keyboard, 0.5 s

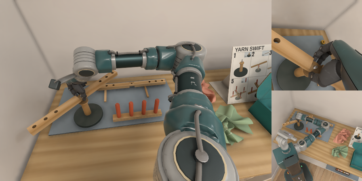R -237 409 402, 2 100 1, -80 1 60, 25, tips 16 26 124, 24 66 125, 6 65 126, -11 43 56, -22 42 51. Base. Head -58 43. Camera 561, 0 69 73, 100 0 0

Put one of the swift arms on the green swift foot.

> f12 l1 x15
